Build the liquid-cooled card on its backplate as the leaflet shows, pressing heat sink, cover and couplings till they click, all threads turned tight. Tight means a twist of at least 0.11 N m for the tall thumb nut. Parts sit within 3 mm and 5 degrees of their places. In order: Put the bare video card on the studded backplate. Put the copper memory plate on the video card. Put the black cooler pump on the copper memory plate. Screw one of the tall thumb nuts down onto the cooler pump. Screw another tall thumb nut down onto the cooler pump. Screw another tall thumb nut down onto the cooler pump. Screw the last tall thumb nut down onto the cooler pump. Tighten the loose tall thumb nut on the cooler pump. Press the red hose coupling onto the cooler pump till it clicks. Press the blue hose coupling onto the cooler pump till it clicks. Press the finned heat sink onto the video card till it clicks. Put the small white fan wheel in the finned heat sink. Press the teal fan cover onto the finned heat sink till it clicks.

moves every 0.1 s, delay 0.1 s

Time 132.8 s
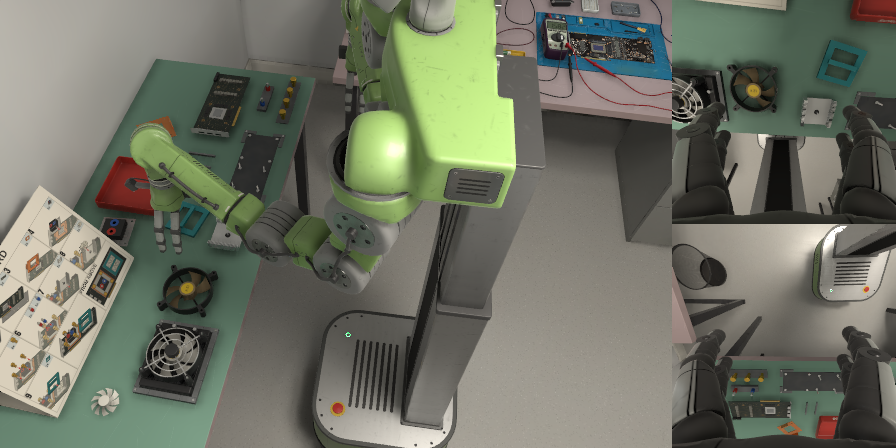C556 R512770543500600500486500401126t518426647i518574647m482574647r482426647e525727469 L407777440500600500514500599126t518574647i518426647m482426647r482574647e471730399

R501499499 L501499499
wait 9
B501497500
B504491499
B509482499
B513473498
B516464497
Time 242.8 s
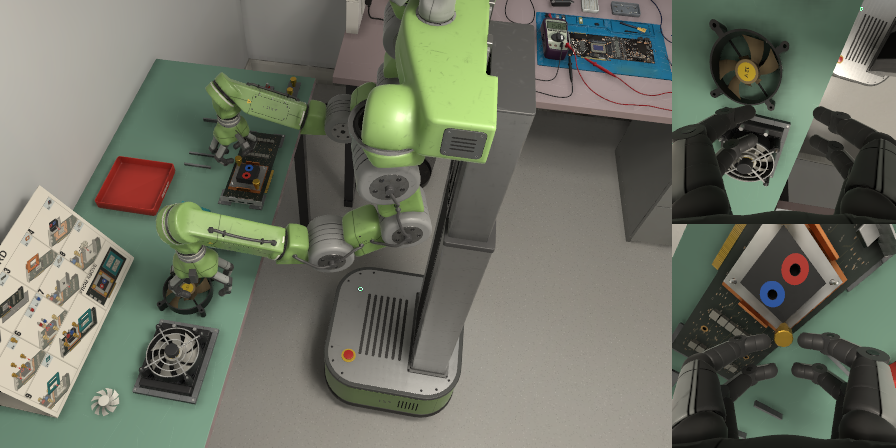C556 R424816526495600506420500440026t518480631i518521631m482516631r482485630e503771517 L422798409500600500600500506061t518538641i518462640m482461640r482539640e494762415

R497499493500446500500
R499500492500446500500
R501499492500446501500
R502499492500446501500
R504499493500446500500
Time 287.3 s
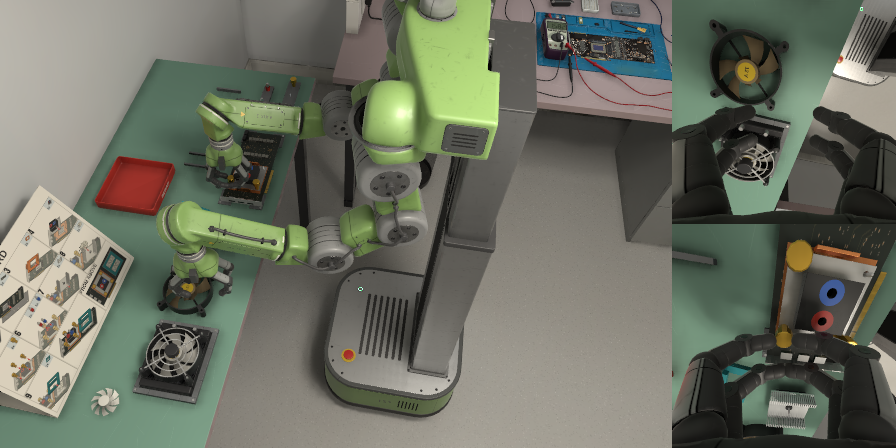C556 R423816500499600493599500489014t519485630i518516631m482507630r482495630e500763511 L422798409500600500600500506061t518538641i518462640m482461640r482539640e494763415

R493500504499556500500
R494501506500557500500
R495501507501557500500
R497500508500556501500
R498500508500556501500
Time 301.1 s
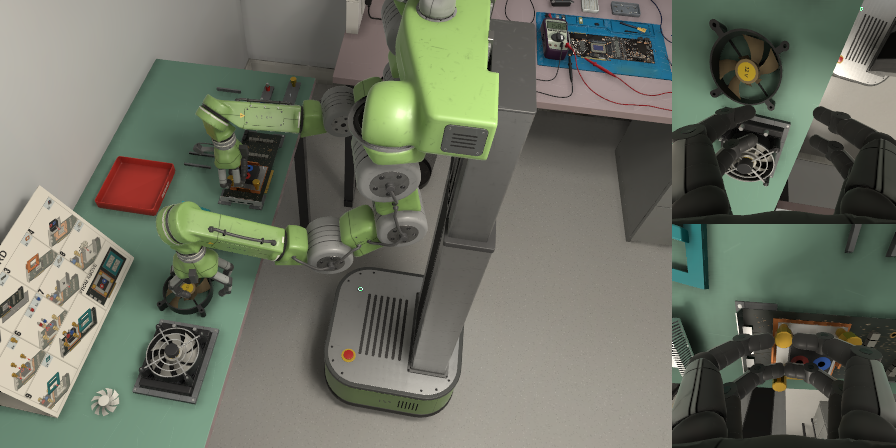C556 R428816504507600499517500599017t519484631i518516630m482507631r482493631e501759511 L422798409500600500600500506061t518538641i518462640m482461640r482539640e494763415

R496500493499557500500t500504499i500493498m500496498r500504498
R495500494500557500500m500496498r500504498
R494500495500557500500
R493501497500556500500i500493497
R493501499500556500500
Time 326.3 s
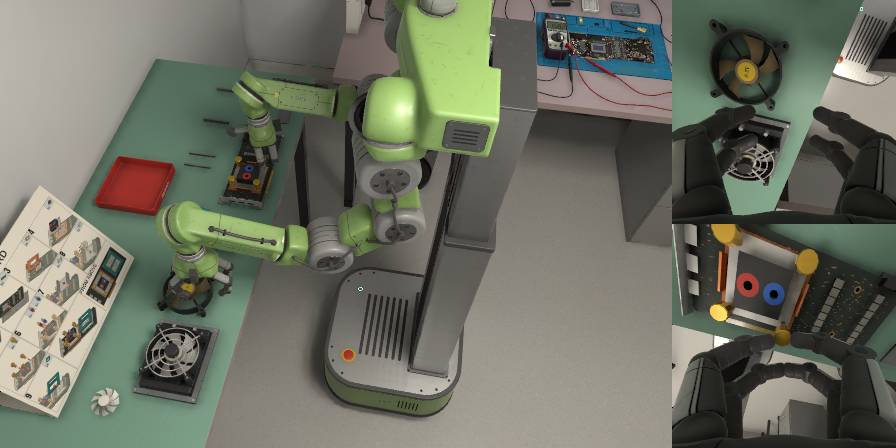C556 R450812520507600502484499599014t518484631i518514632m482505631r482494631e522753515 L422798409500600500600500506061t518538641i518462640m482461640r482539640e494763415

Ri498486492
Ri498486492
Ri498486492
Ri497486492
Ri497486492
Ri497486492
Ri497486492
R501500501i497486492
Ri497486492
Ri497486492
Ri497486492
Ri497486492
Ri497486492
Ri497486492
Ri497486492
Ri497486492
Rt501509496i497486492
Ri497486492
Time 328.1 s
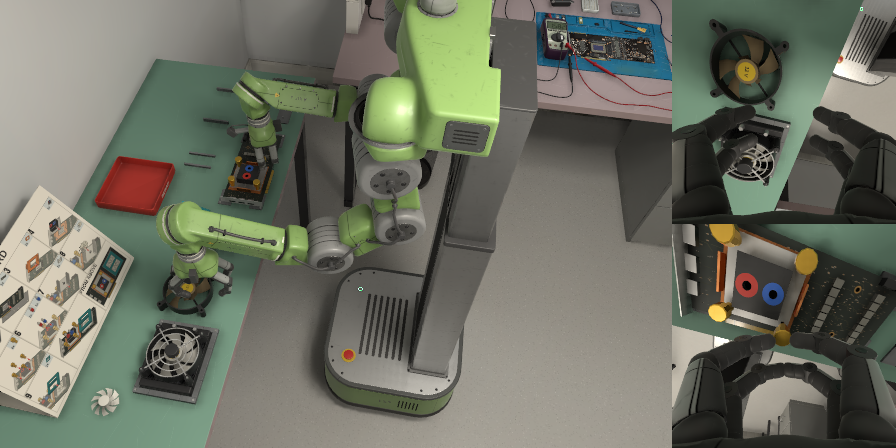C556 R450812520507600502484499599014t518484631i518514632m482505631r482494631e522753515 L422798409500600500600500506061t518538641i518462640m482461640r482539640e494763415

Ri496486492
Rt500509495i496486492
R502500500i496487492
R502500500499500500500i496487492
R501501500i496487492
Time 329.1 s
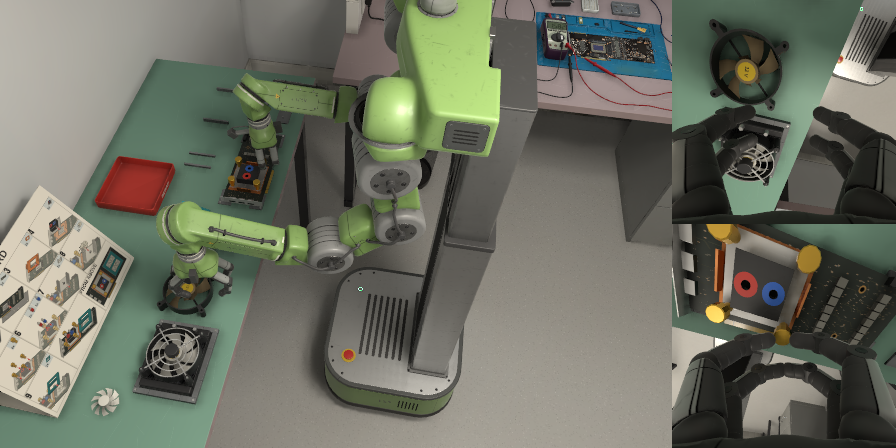C556 R450814520507600501484500599013t519484632i518514632m482505631r482494631e522753515 L422798409500600500600500506061t518538641i518462640m482461640r482539640e494763415

R501504500i496487492
R501504501i496487492
R501499500i496486492
Ri496487492
Ri496487492
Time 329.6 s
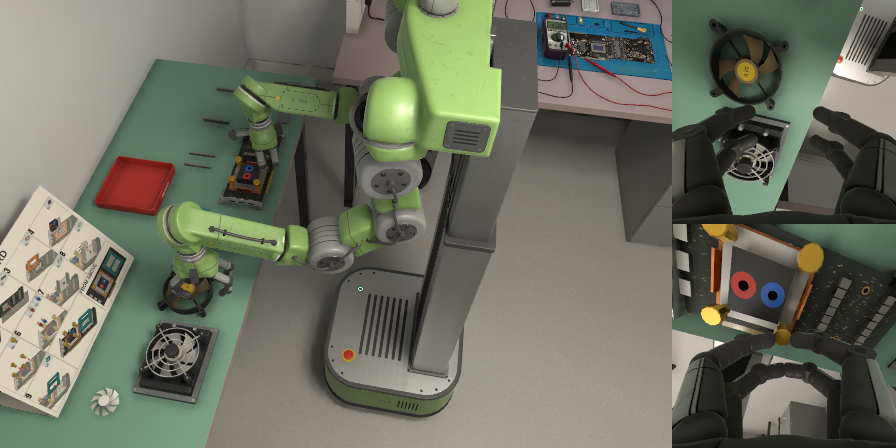C556 R450815520507600501484500599014t519485632i518514632m482505631r482494631e523754515 L422798409500600500600500506061t518538641i518462640m482461640r482539640e494763415

Ri496487492
Ri496487492
Ri496487492
R501499500500501500500i496487492
R501500499500509500500i496487492
R501501497500520500500i496487492
R500502494500536500500i496487492
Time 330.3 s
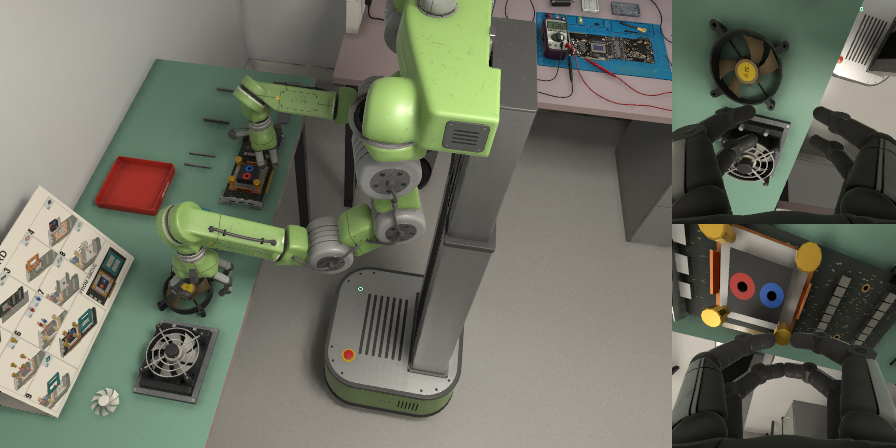C556 R450815520507600500489500599014t519485632i518514632m482505631r482494631e522754515 L422798409500600500600500506061t518538641i518462640m482461640r482539640e494763415

R499502493500550500500i496487492
R497501492500556500500i496486492
R495501493500558500500i496486492
R493501494500559500500i496486492
R492501496500559500500i496486492
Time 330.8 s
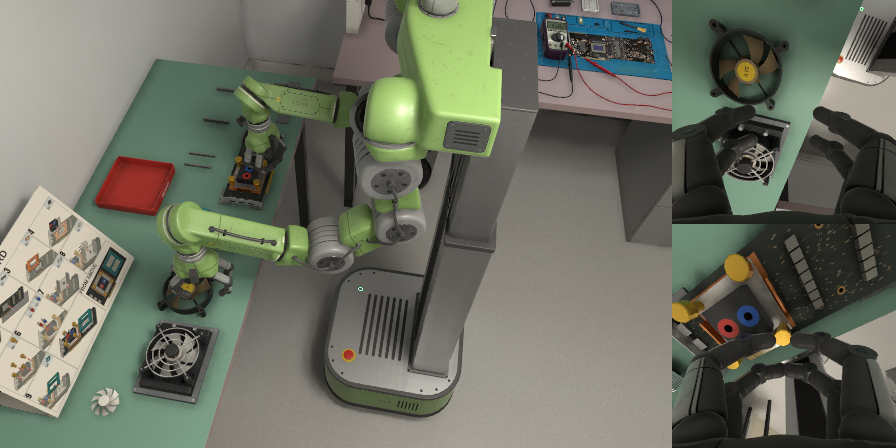C556 R449815516505600495571500570014t519485632i518514632m482505631r482494631e522759515 L422798409500600500600500506061t518538641i518462640m482461640r482539640e493763415

R491501498500559500500i496486492
R491501500500558500500i496486492
R492501502500558500500i496486492
R492501505500559501500i496486492
R493501506500559501500i496486492
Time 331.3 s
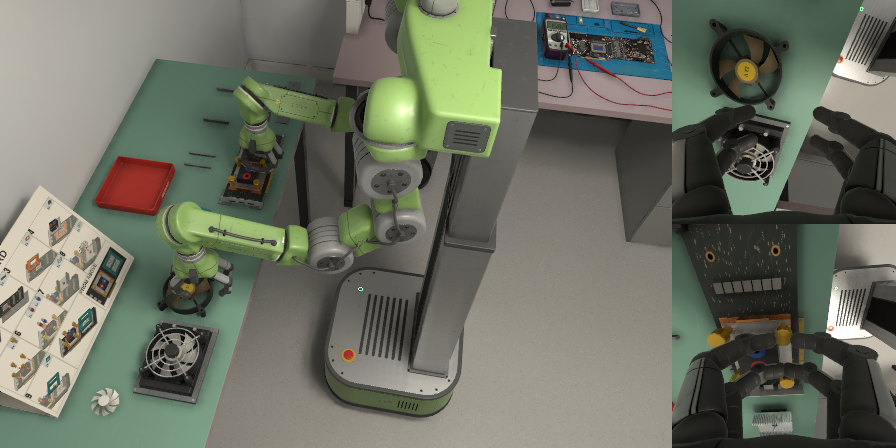C556 R444815514498600494598500478014t519485632i518515632m482505631r482494631e521765515 L422798409500600500600500506061t518538641i518462640m482461640r482539640e493763415

R494501508500558500500i496486492
R496501509500558500500i496486493
R498501510500559501500i496486492
R500501510500559501500i496486492
R502501510500558500500i496486493
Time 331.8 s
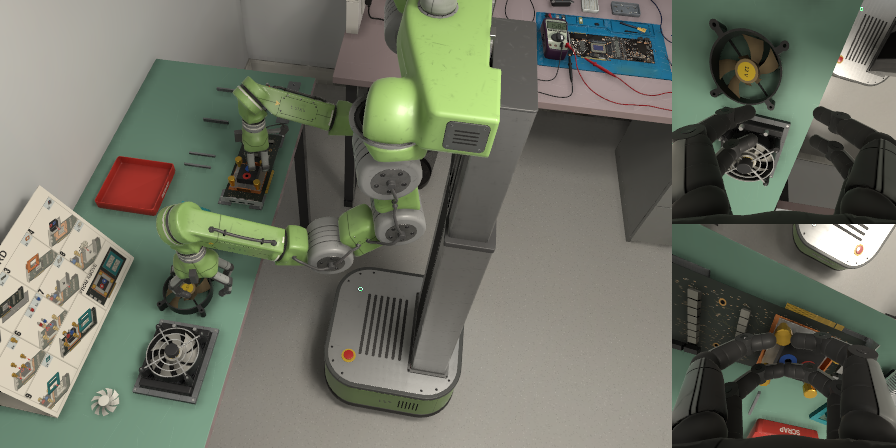C556 R441815518493600500513501401014t519485632i518515631m482505631r482494631e520769515 L422798409500600500600500506061t518538641i518462640m482461640r482539640e494763415

R504501510500558500500i496486493
R506501509500558500500i496486493
R507501507500558500500i496486493
R509501506501559500500i496486493
R510501504501559500500i496486493
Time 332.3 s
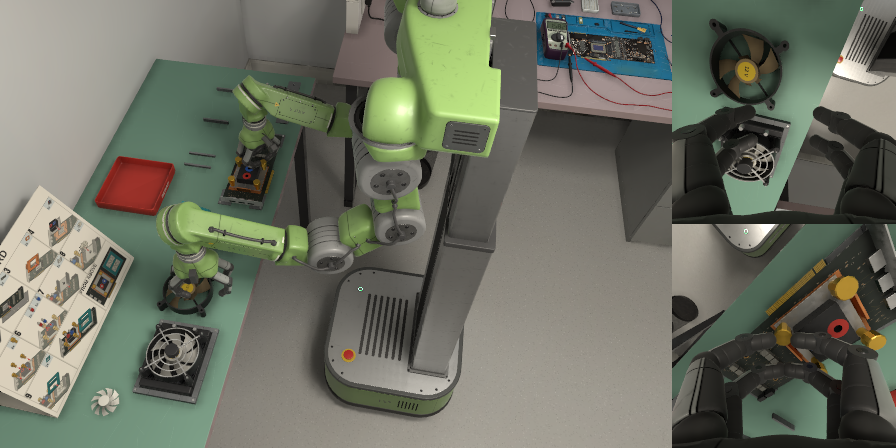C556 R443815523496600506417500444014t519485632i518514631m482505631r482494631e520771515 L422798409500600500600500506061t518538641i518462640m482461640r482539640e494763415

R510501502500558500500i496486493
R510501500500558500500i496486493
R509501498500557500500i496486493
R507501498500543500500i496486493
R504501498500526500500i496486493
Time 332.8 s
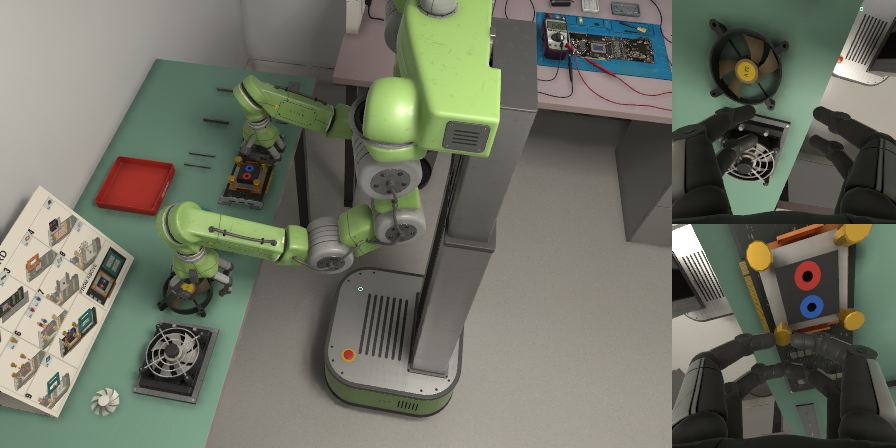C556 R447815523504600506413500549014t519485632i518514632m482505631r482494631e519773515 L422798409500600500600500506061t518538641i518462640m482461640r482539640e494763415

R503501499501513500500i496486493
Ri496487492
Ri496486492
R501501501500500499500i496486492
Ri496486492
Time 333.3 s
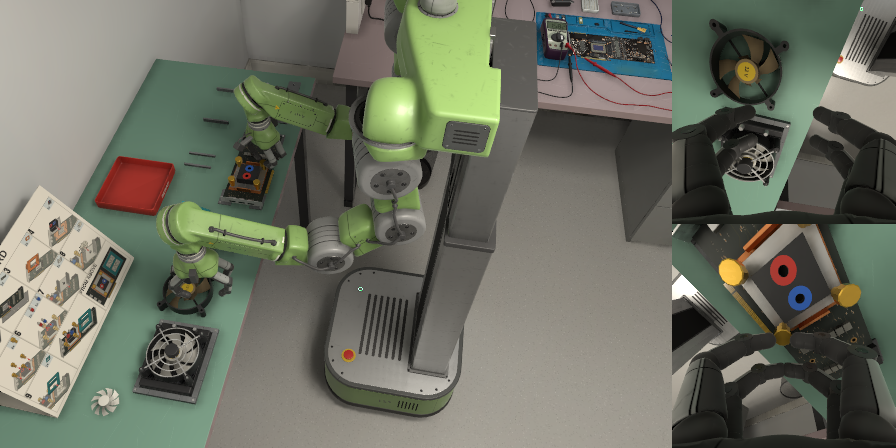C556 R448815522505600505428500569014t519485632i518514632m482505631r482494631e520774515 L422798409500600500600500506061t518538641i518462640m482461640r482539640e494763415

Ri496487492
R501500500500500500500i496487492
Ri496487493
Ri496487492
Ri496487493
R501499500i496487493
Ri496487493
Ri496486492
Rm500489493
hold
R501500500500499500500t500504498i500493497m500495497r500505497
R501501501500497500500t500501500i500499500m500502500r500498500
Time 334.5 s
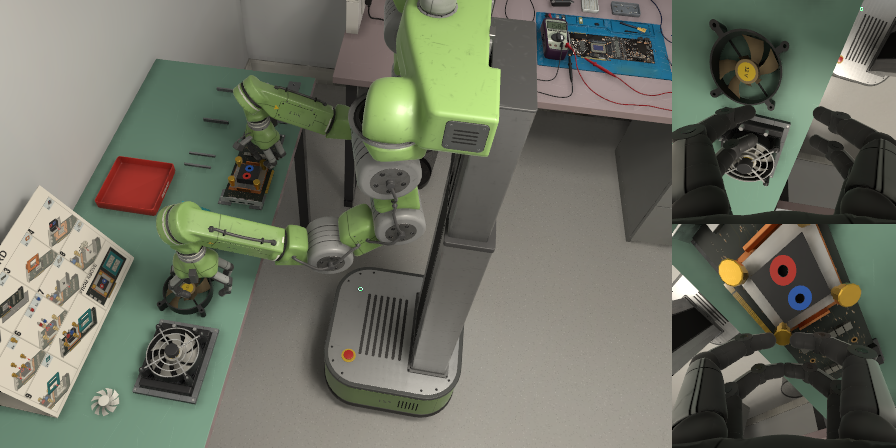C556 R448815522505600505428500569014t519485632i518514632m482505631r482494631e519774515 L422798409500600500600500506061t518538641i518462640m482461640r482539640e494763415

R499501502500484500500t500499500i500501500m500503500r500497500
R496501503500463500500t500498500i500502500m500504500r500496500
R494501504500449500500t500497500i500503500m500503500r500497500
R493500503500446500500t500496500i500504500m500503500r500497500
R493500501500446500500t500496500i500506500m500509500r500491500
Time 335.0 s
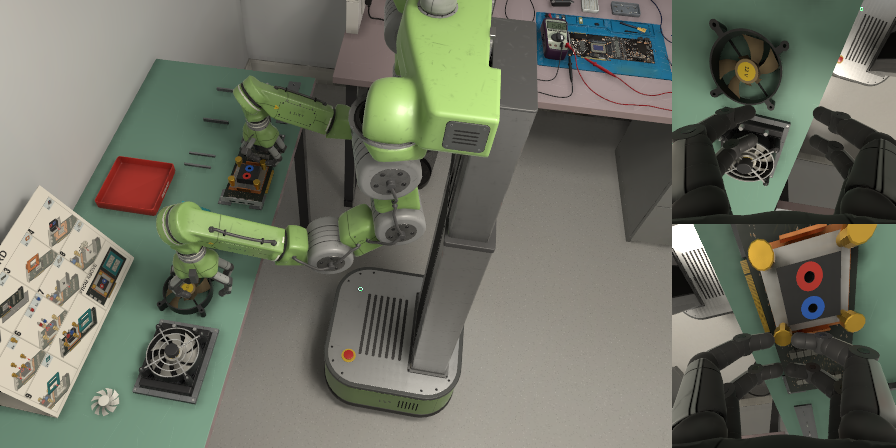C556 R446816523502600507404501527017t519483632i518516632m482509631r482490631e519773515 L422798409500600500600500506061t518538641i518462640m482461640r482539640e494763415

R493499498500446500500t500499499i500503499m500509500
R493499496500445500500t500502499i500499499
R494499495500445500500m500503500
R496500495500446500500
R496499494500446501500m500499500r500501500
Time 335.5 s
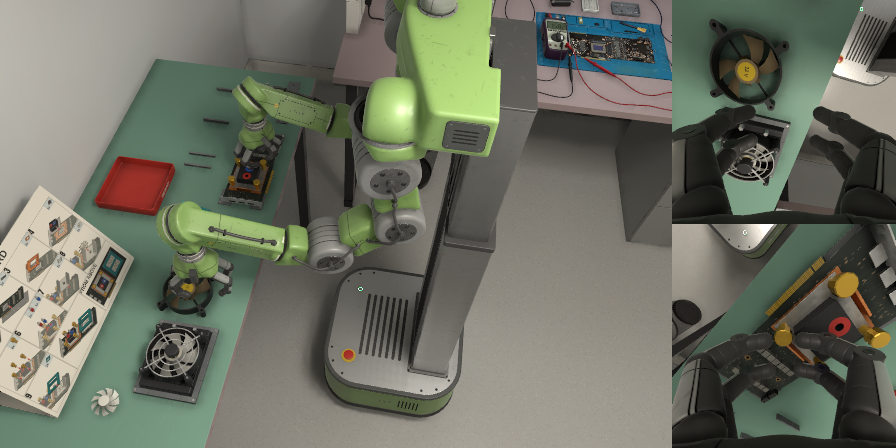C556 R442816522496600506428501431021t519482631i518519631m482518631r482482631e519772515 L422798409500600500600500506061t518538641i518462640m482461640r482539640e494763415

R498499493500446500500
R500499492500445500500
R502500492500445500500
R503500492500446500500
R505500492499446500500
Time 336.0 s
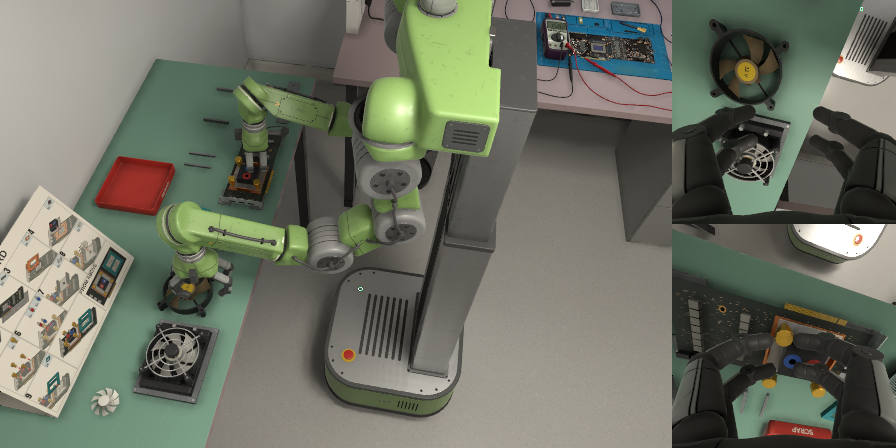C556 R441816518493600499523501403020t519482631i518518631m482517631r482483631e520770515 L422798409500600500600500506061t518538641i518462640m482461640r482539640e494763415

R506499494499445500500
R507499495500445500500
R508499497500446500500
R509500498500446500500
R509500500500445500500
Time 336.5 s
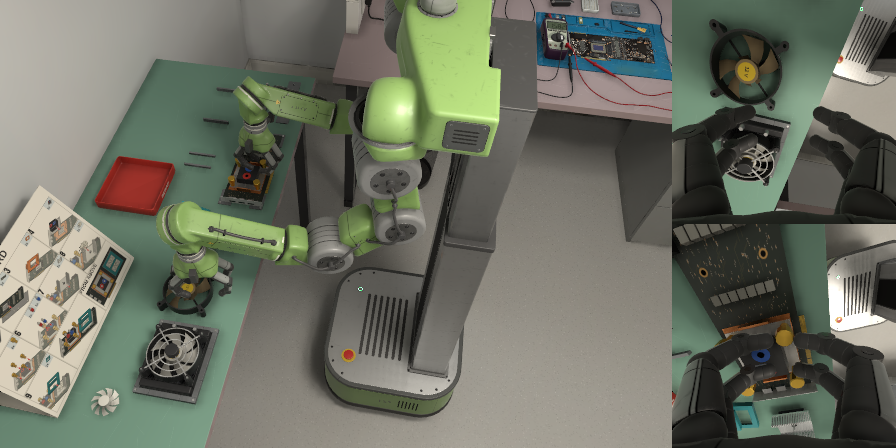C556 R444816515498600493596500471020t519482631i518518631m482517631r482483631e521766515 L422798409500600500600500506061t518538641i518462640m482461640r482539640e494763415

R510499501500445500500
R509499503500446500500
R508500505500445500500e501487500 Le499501500
R507500506500445500500
R505499506500454500500
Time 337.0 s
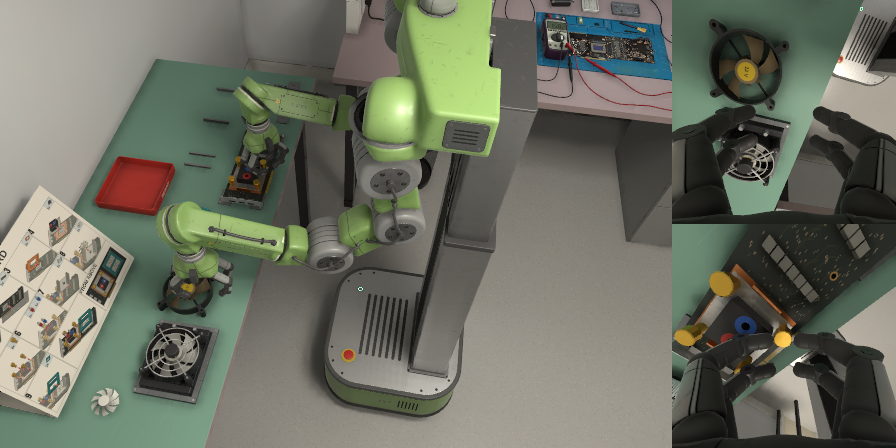C556 R448816516505600495573500568020t519482631i518518631m482517631r482483631e522761515 L422798409500600500600500506061t518538641i518462640m482461640r482539640e494763415

R503500504500468500500
R501499503500482500500
R501499501
hold
hold
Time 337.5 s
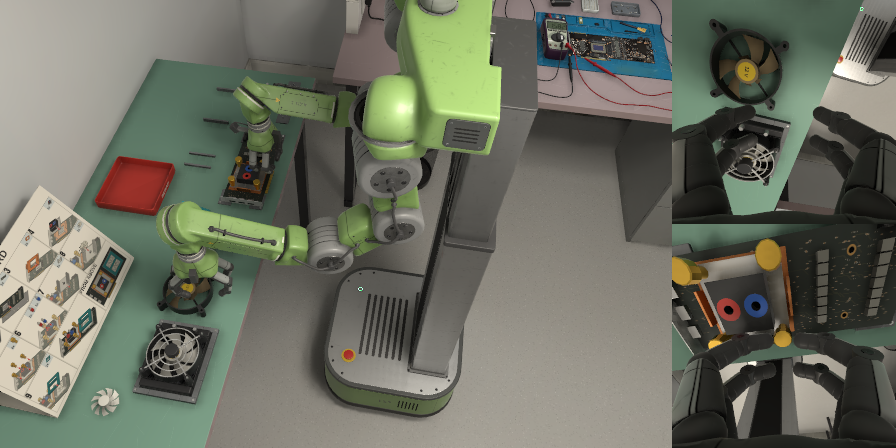C556 R450816518507600498529500596020t519482631i518518631m482517631r482483631e522758515 L422798409500600500600500506061t518538641i518462640m482461640r482539640e494763415

hold
R501500500t500505500i500495500m500494500r500505500
hold
R501500500500501500500i500495500r500506500
R501500501500502500500t500499499i500500499m500494499r500506499
R501501500500505500500m500494499r500506499
